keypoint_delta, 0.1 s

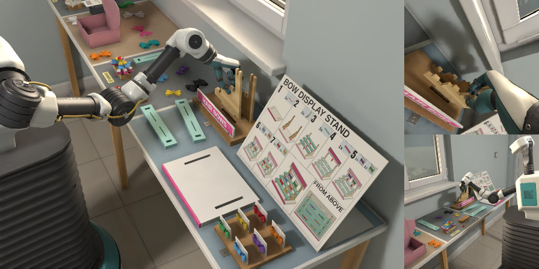R 99 833 1223, 23 92 -32, 87 -6 48, 3, tips 15 37 124, 23 55 125, 7 55 125, -10 41 57, -22 41 52. Base. Camera 1735, 0 64 77, 100 0 0

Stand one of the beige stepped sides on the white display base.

R500498500505500502497500498t501513495i499494498m499494497r500500500l500500500 B500500500
